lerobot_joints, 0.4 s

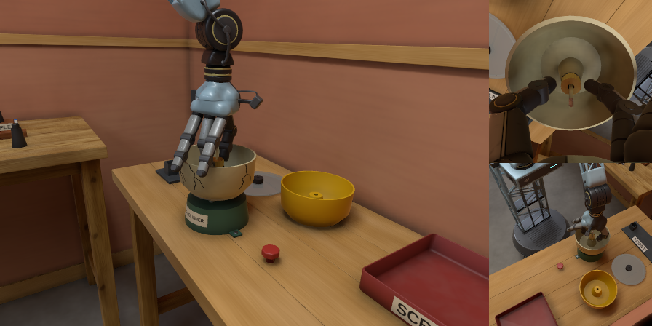R joints -21 37 -28 106 25 43 137, 701 0 163, 0 0 -100, -92 -39 0, 44, tips 0 -35 176, 30 125 157, 0 33 178, -30 125 157. Torso joints 512. Camera 225 -576 420, 66 67 -34, 72 -69 3
{"j1.pos": -21.3, "j2.pos": 36.6, "j3.pos": -28.1, "j4.pos": 106.3, "j5.pos": 24.6, "j6.pos": 43.3, "j7.pos": 136.5, "grip.pos": 29, "thumb_x.pos": 0.0, "thumb_y.pos": -34.9, "thumb_z.pos": 175.7, "index_x.pos": 30.3, "index_y.pos": 124.7, "index_z.pos": 156.6, "middle_x.pos": 0.0, "middle_y.pos": 32.5, "middle_z.pos": 178.1, "ring_x.pos": -30.3, "ring_y.pos": 124.8, "ring_z.pos": 156.9, "t1.pos": 511.6}

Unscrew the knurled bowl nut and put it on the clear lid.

{"j1.pos": -26.4, "j2.pos": 38.6, "j3.pos": -35.3, "j4.pos": 106.3, "j5.pos": 31.1, "j6.pos": 45.3, "j7.pos": 160.8, "grip.pos": 29, "thumb_x.pos": 0.0, "thumb_y.pos": -35.0, "thumb_z.pos": 175.6, "index_x.pos": 30.3, "index_y.pos": 125.1, "index_z.pos": 156.1, "middle_x.pos": 0.0, "middle_y.pos": 32.2, "middle_z.pos": 178.2, "ring_x.pos": -30.3, "ring_y.pos": 125.3, "ring_z.pos": 156.5, "t1.pos": 511.6}
